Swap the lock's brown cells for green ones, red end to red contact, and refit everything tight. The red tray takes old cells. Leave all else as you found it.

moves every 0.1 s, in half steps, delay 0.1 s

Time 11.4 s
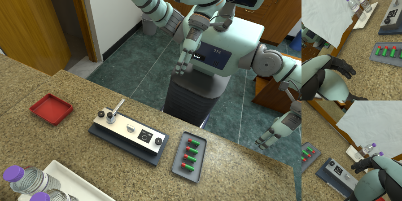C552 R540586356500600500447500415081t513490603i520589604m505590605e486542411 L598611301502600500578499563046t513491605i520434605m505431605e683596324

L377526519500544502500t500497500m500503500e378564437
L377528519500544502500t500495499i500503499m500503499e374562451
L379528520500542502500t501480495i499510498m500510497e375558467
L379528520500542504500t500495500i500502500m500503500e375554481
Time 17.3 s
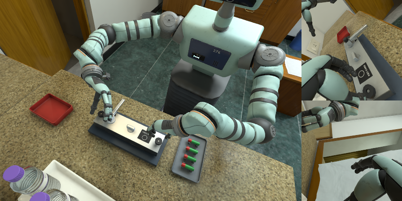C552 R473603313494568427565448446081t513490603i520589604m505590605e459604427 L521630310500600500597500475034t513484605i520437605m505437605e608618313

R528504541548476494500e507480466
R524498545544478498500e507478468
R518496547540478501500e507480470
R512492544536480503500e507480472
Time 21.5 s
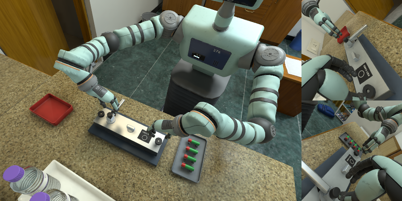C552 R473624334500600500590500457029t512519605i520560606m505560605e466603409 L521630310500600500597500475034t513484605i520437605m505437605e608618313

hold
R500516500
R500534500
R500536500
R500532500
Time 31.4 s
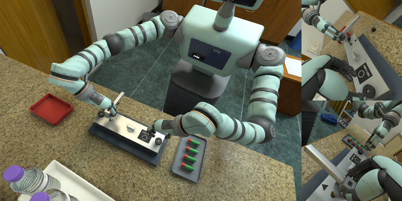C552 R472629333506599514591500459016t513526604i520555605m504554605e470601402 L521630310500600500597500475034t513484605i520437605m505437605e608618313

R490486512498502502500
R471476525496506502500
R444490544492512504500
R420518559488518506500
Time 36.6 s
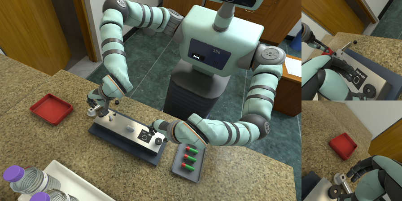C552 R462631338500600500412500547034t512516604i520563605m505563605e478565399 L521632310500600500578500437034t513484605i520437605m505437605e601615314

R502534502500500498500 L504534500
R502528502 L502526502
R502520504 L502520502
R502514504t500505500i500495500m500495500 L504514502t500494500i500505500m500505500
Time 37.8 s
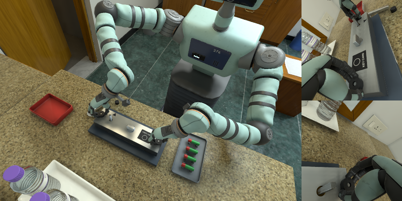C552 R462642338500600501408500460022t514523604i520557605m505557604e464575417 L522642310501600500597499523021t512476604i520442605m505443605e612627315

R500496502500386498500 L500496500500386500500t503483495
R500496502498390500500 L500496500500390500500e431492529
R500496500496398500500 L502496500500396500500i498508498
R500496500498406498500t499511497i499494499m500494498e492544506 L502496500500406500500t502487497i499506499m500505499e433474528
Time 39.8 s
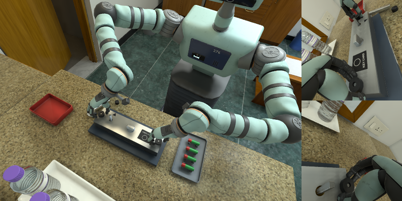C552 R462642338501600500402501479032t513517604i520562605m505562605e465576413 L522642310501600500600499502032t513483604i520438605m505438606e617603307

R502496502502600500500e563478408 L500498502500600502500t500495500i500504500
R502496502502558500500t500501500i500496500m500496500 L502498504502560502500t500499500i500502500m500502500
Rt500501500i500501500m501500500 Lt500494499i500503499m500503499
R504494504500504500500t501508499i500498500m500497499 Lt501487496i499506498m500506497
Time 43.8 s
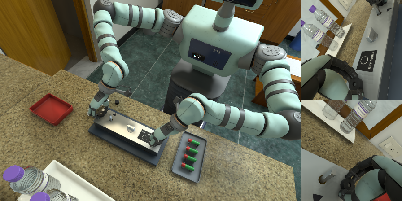C552 R462642338500600501430501429021t514523604i520557605m505557605e461577426 L522642310500600500582500557021t513477604i520443605m505443605e614596307

R500496502498394498500 L502496500498394500500m500507498
R500496500498400498500t499512497i500494499m500493498e492542510 L502496500498400500500t501488497i499506499m500506498
R500496500500400500500t499505499i500497500m500497500 L502496500500398500500t500494499i500502500m500503499
R500496500500398498500t500499500i499500500m500501500 L502496500500398500500t500500499i500499500m500499500
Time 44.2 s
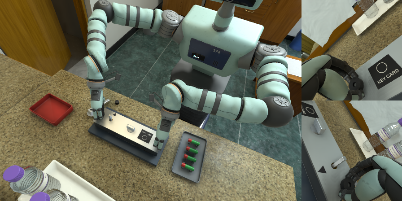C552 R462642339499600501504501400021t514523604i520557605m505557605e459583433 L521642310500600500516500599021t513477604i520444605m505444605e597587313

R502496498498458496500i499501500 L502496500498458500500t500501500i500498500
R502496500498546498500t499498500i500501500m500501500 L502496502498546500500t500501500i500498500m500498500
R506494500500592500500t499498500i500502500m500502500 L506496502500594500500t501501500i500497500m500498500
R508494500500600500500t500498500i500502500m500503500 L506496500500602502500t500502500m500497500
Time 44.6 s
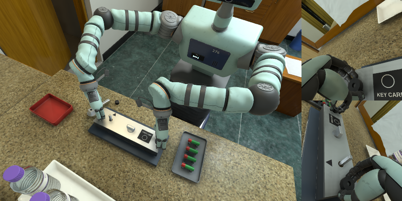C552 R461642339500600501527501404025t515522604i519560605m506559605e458586432 L521642310500600500491500600025t512480604i520442605m505442605e592584317

R504496500500604500500t500498500 L504496500500604502500i500499500
R500498500498608502500t500498500i500500499 L500498500500608500500t500502500m500498500
R500496500498612502500t499498500 L500498500500612500500t500502500i500499500
R500496500500616502500t499498500i501500500 L502496500502614500500m500499500
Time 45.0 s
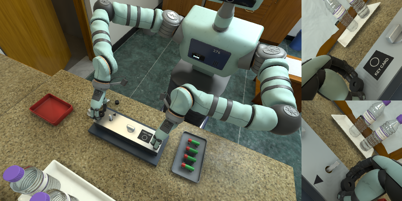C552 R462642339501600501451501413029t514519604i519561605m506561605e460580430 L521642310501600500565500576029t512481604i520440605m505439605e609594308

R500496498502616502500t499498500 L504496500502616502500
R502496498502618502500i500501501 L502496500502616502500i500499500
R502496500502616502500t499505500i500497500m500496500 L500496500500614502500t500496500i500503500m500504500
R502496502502612502500t499505500i500495500m500495500 L500496500502612502500m500505500
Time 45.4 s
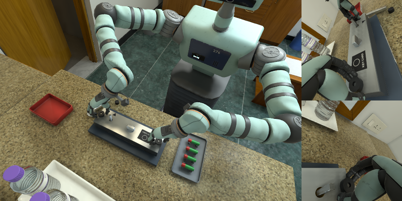C552 R462642338501600500401501483032t513517604i520561605m506561605e466576412 L522642310502600499600498498031t512483604i520439605m505439605e617602306

R502496502502594502500i500495500m500495500e563474414 L500496502502594502500t500496500i500504500
R502494502502550500500i500499500m500500499 L500494504500550504500t500501500i500499500m501500500
R504492502t501507498i499498499m500499499 L502494506500514502500t501497499i499501500m500501499
Rt502513497i499496499m500495498 Lt501491498i499503499m500504498
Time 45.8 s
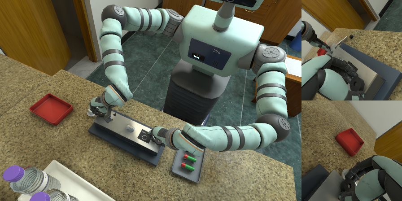C552 R462641338500600500411500546024t512520605i520557605m506558605e476570398 L521642309499600500578501438025t512479604i520442605m505443605e609605309

Rt501509498i499496499m500496499 L502498502t501492499m500504499
R502496502500482500500t501509498i499494499m500495499 L502498500498482500500t501495499i500501500m500502499
R502496502500440500500 L502496502498438498500t501494499i500502500m500503499
R500496502500404500500 L502496502500402500500t501492498m500504499
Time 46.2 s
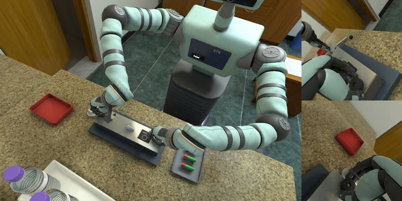C552 R462641338500600500409500541022t513523604i520557605m506557605e476571398 L521642310500600500581500442023t512478604i520442605m505443605e610605309

R502496502500390500500t500511498 L502498502500390502500t501491498i499504499m500505499e538476487
R502496502500386500500t500512496i500494498m499495498 L502498502500386502500t501490497i499505499
R500496502498384498500t500513496i499493498m499494498e461524593 L502498502502384500500t501489497m500506498
R500496502498384498500 L502496502502386502500t502488497i499505499m500507498
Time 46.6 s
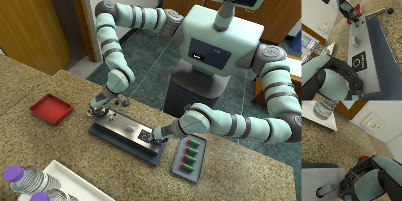C552 R462641338500600501407500464021t513523604i520557605m505556605e464575416 L522642310500600499598500518022t512477604i520443605m505443605e618599306

R502496502500386500500t499513496i499493498 L500496502500386502500t502488497i499506499
R502496502500390498500 L500496502500388500500
R500496502498396498500 L502496500498396498500
R500496500498402498500t500510497i499494498e492544508 L502496500498400498500t502489497i500505499m499506498
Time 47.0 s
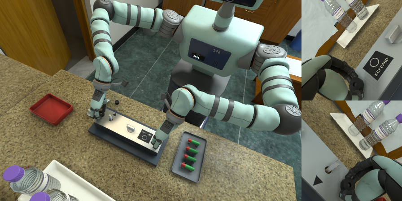C552 R462642338500600502468502405021t512523604i520557605m504557605e460579432 L521642310499600501550500587022t512477604i519443605m506444605e606591309

R500496500500400498500t500504499i500497499m500498499 L502498500500398498500t501495499i500502499m500502499
R500496500500400498500t500499500i500501500m500501500 L502498500500400498500t499500500i500499500m500499500
R502496500498468498500i500501500m500501500 L502496502498466500500t500501500i500498500m500498500
R504498500498554498500t499498500i500501500m500502500 L502496502500552500500t501501500i500497500m500498500
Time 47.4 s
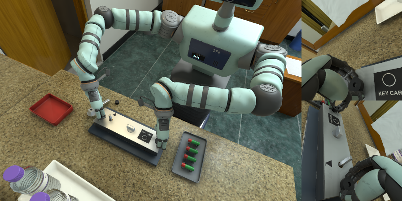C552 R462641339499600501543502410022t513523604i520558605m504557605e459588430 L521642310499600500476500597023t511479604i520444605m506444605e588582320

R506494500500594500500t499498500i499501500m500503500 L506496500500594498500t501502500i500497500m500498500
R508494500500602500500t500497500i499502500m500503500 L506496500500602500500m500498500
R504496500500604500500 L504496502500604500500
R500496500498608500500t500497500i500501500 L502498500500608500500t500501500m500498500
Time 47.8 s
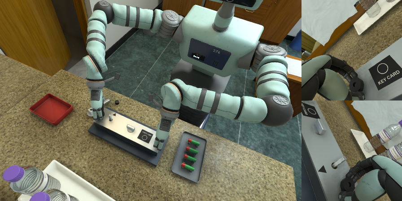C552 R463641339500600502477502403028t512520604i519561605m504561605e459580432 L522641310500600500541500591028t512481604i520440605m506440605e606592310

R500496498498612500500 L502500500500612500500t501502500i500499500
R500496498500614502500m501501500 L502498500500614500500
R502496500502616502500i500501500 L502496498500614500500
R502496500502618502500 L502496498502616500500
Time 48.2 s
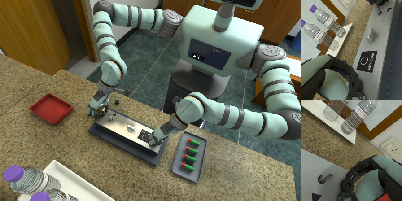C552 R462642338501600500417501444031t512518604i520561605m505561605e462578422 L522642310501600499592499539031t512482604i520439605m506439605e616598307

R502496500502616502500t500504500i500496500m500496500 L500496500502614502500t500496500i500503500m500504500
R502498502504612502500e564474400 L498496502502610502500
R504496502502568502500i500496500m500496500e550472434 L500496502502568502500t500496500i500503500m500504500
R504492502500480502500t501499500i501500500m500501500 L502496504500482502500t500497500i500499500m500503500
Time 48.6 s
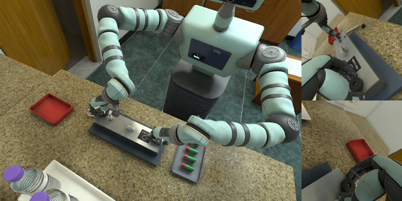C552 R462642338501600500404501528027t512520604i520559605m505559605e472573402 L522642310500600499589499455027t513480604i520441605m506441605e613605308

R502494504502414500500t501504500i500499500m500499500 L504496504498414498500i500501500m500501500
R502494504502390498500t501510498i500496499m500496499 L502494504498390500500t501492499i500504500m500503499
R502496502500384498500t501514497i499493499m500493498 L502496504500384502500t501487497i499507499m499507498e508466494
R500498500498384500500i499493498 L500498502500384502500
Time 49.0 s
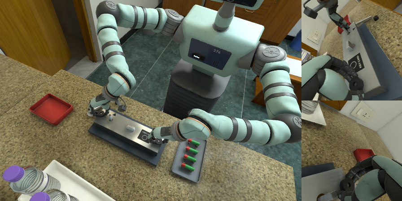C552 R462641338500600501401501483023t513522604i520558605m505558605e467573412 L522641310501600499600499498023t513478604i520442605m506442605e618600306

R500498502500384500500t500512497i499492498m500492498e473520581 L500496500500384502500t502487496i499507498m500509497
R500496502500386500500t500513497 L500496500500386502500
R500496500498390498500 L500496500498388502500
R500496500498396498500 L502496500498396500500
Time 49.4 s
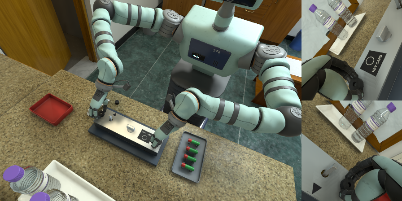C552 R462641338500600501451501413021t513523604i520557605m505557605e460578430 L521642310500600501566499576021t512477604i520443605m506444605e610592308

R500498500498402500500t500510497i499494499m500494498e492548504 L502496500498400500500t502489497i499505499m499506498
R500498500500400500500t500504499i500498500m500498499 L502496500498396500500t501496499i500502499m500502499
R502498500500404498500t499500500i500501500m500501500 L502496500498404500500t499500500i500499500m500499500
R502498500498474498500t499499500i500501500m500501500 L502496500498476500500t500501500m500498500
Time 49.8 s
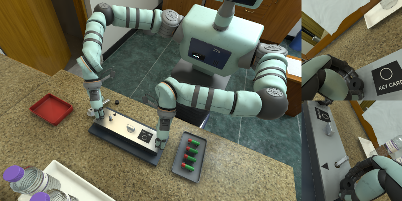C552 R462641339499600501526502403022t514523604i520557605m506557605e459586432 L521642310500600501492499600022t512477604i520443605m505444605e592583317

R502498500500558498500t499498500i500502500m500502500 L504496500500562500500t500501500i500498500m500498500
R506494500500596500500t500498500i500502500m500503500 L506496500500598500500t501502500i500497500m500498500
R508494500498602500500t500497500i500503500m500503500 L506496500498602500500t500502500i500497500m500498500
R504496500498604500500t500497500i500502500 L502496500500604502500t500502500i500499500
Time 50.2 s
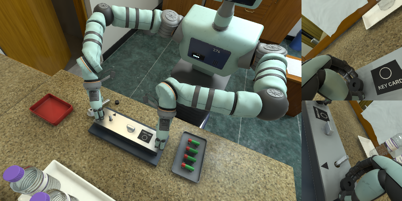C552 R462641339500600501504501400027t513521604i520560606m506560605e459583433 L521642310500600500515500599026t512480604i520441605m505441605e597586314

R500498500500608500500i500501500 L500498500500608502500t500502500i500499500m500498500
R500496498500612502500t500498500 L502498500500612500500
R500496498500616502500 L504496500500616500500t501502500
R500496500500616502500 L504494500500618502500i500499500
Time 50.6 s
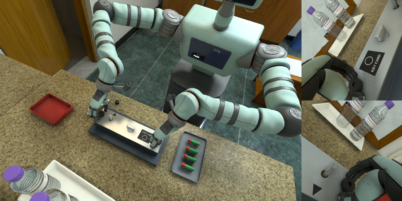C552 R462642339501600501430501429031t513518604i520562606m506562605e461579426 L521642310501600500582499557030t512482604i520439605m505439605e614595307

R502496500502616502500 L502496500500618502500
R502496500502616502500t500505500i500494500m500495500e556476392 L500496498502616502500t500495500i500503500m500505500
R502496502502614502500 L500496500502612502500t500495500
R502494502502586500500m500495500e557478422 L500496504502586504500m500505500
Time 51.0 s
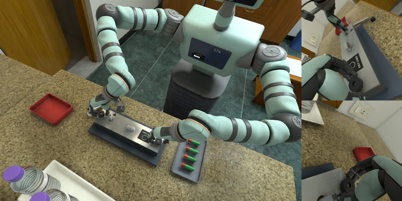C552 R462642338501600499400501509030t513518604i520561606m506561605e469574406 L522642310501600499596498472030t513482604i520439605m505439605e615602307

R504494502502540500500t500502499i500499499m500500499 L500496506500540502500t500501500i500499500m500501500
Rt501507499i499498499m500498499 L502494504t500496499i499500500m500502499
Rt502512497i499495498m500496498 L502494504500500500500t501490498i499503500m500503499
Rt502514496i499493498m499494498 Lt501493499i499502500
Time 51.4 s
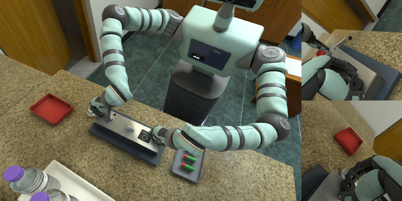C552 R462641338500600500412500547024t512521604i520557605m506557605e477570397 L521641310500600500578500437025t513479604i520441605m505443605e609605309

Rt501514496i499492498m499493498 Lt501495499i500502500
R502496502500474500500 L502496502500474500500t501493499i500503500m500504499
R502496502500430500500m500494498 L502498502498430500500t501491498m500505498
R502496502500400500500 L502498502498398500500i500503499
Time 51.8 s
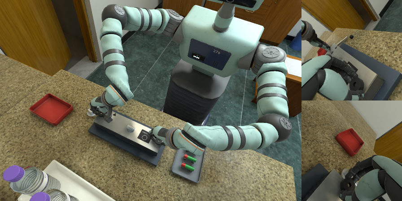C552 R462641338500600500408500539021t512523604i520556605m505556605e475570399 L521641310500600500583500444023t513478604i520442605m506443605e610604309

R500496502500388498500 L502496502500388500500t501490497i499504499m499505498
R500496502500386498500 L502498502502386502500t501488497i499505499m499506498
R502496502498384498500 L502498502500384502500t502487497i499505499
R502496502498384498500e473524581 L500496502500386502500i500506499m500508498
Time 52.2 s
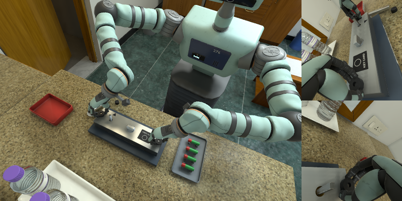C552 R462641338500600501409501460021t513523604i520556605m505556605e464575417 L522642310501600500597500522022t512477604i520442605m505443605e618596306

R502496502498386500500 L500496502500386502500
R502496502498392500500 L502498502500390500500t502486496m500507498
R502496500498398498500 L502496500500396500500
R500496500500402498500t500509498i499494499m500495499e492548500 L502496500500400498500t502489497i499504499m500505498
